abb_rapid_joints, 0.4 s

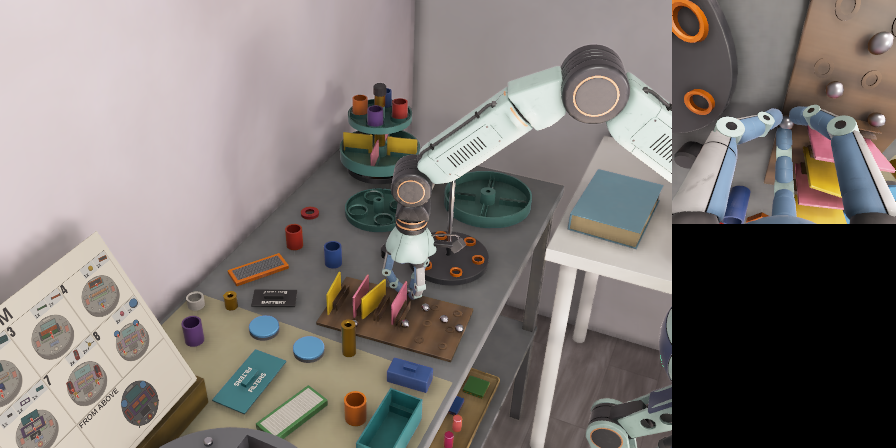R joints -10 37 85 -3 48 -58, 535 100 23, 0 0 -100, 35 94 0, 12, tips 0 -11 147, 13 8 147, -13 8 147. Torso joints 222. Base. Camera 232 1248 1025, 30 -76 -58, -94 -35 -3
MoveAbsJ [-10.2,36.6,85.4,-2.5,48.5,-57.7], vmax, fine, tool0;
g_MoveTo 11.5;
Set_thumb [0.0,-10.8,146.9];
Set_index [13.3,7.6,146.7];
Set_middle [-13.2,7.7,146.8];
Set_torso [222.0];
Set_base [0.0,0.0,0.0];

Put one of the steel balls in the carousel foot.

MoveAbsJ [-10.2,35.5,85.4,-2.5,49.5,-57.7], vmax, fine, tool0;
g_MoveTo 0.0;
Set_thumb [0.0,-4.0,142.8];
Set_index [3.5,2.0,140.8];
Set_middle [-3.0,1.9,140.8];
